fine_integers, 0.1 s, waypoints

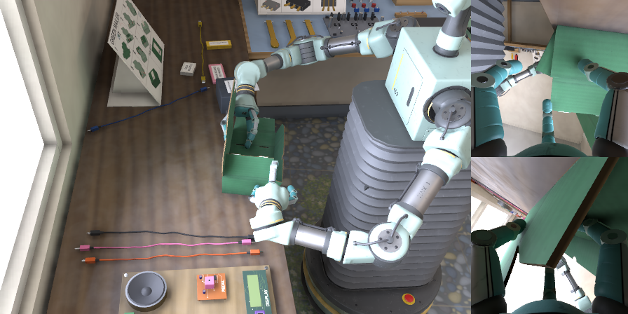R 559 -55 853, 12 87 -49, -99 8 -10, 79, tips 0 -47 147, 42 23 147, -41 24 147. L 484 161 884, -20 -93 -30, 82 1 -57, 89, tips 0 55 147, 46 -27 146, -41 -29 146. Base. Camera 692 1113 1892, -7 -72 -69, -100 7 3
55868,-5510,85297,-15264,15573,7871,7870,0,-4696,14680,4151,2256,14698,-4127,2420,14684,48403,16083,88403,12158,18911,-15445,8932,0,5538,14670,4567,-2688,14633,-4058,-2852,14617,0,0,0

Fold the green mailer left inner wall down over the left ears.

55485,-5302,83914,-15258,15550,8016,10234,0,-4111,14583,7870,3980,13900,-4151,2443,14686,49542,15958,88558,12449,18698,-15868,9606,0,5654,14689,4645,-2747,14627,-4828,-2786,14620,-8,0,-3
